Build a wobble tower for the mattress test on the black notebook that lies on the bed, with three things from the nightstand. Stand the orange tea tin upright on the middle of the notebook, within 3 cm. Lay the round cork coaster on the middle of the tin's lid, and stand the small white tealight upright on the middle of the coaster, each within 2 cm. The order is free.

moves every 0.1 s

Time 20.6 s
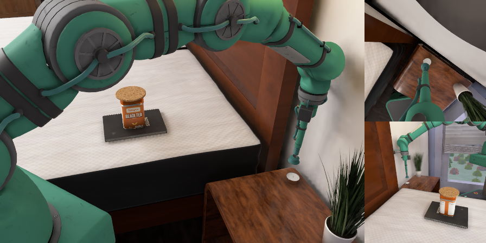C534 R584653421499600500586501449040e512535372

R504514498
R501506500
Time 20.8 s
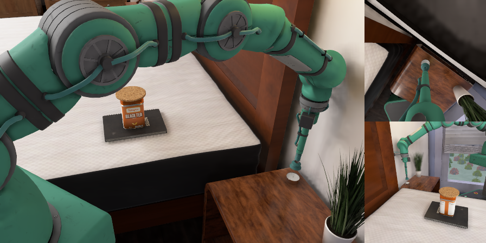C534 R585657420499600500586500449040e513538372

hold
hold
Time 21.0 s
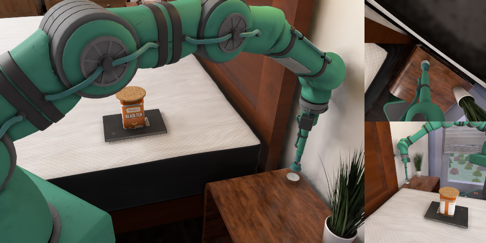C534 R585658420500600500586500449040e513539372

hold
hold
hold
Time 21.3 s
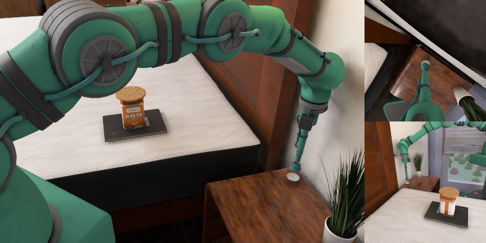C534 R585658420500600500586500449040e513538372

R499497500
hold
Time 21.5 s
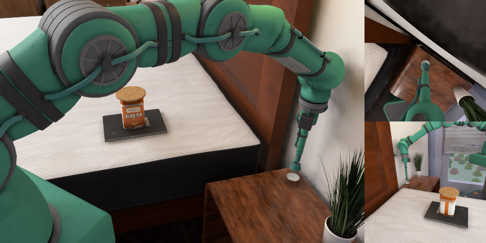C534 R585657420500600500586500449040e513538372

hold
hold
R499505499
